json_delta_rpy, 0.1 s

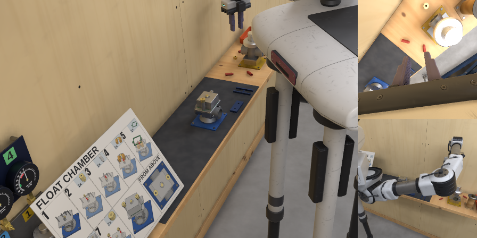R 764 54 201, -1 0 -100, 27 -96 0, 28. Base. Camera -880 631 1004, 80 -14 -58, -25 -96 -10

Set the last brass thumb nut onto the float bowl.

{"base": {"forward": 5.0, "left": -3.7, "turn_left": 0.0}}
